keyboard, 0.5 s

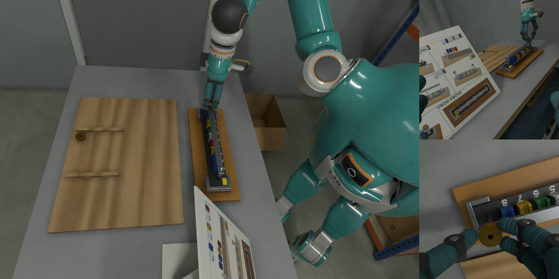R 79 488 536, 0 100 0, -12 0 -99, 21, tips 0 -20 145, 12 18 146, -12 18 147. L 387 370 24, -79 20 58, 61 28 74, 126, tips 0 75 145, 12 -74 147, -12 -74 147. Base. Camera 1439, 12 78 62, 99 -15 0

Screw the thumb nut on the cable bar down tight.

R> a1 r3 q55 z3 thumb 0 0 1 index 0 2 0 middle 0 1 0
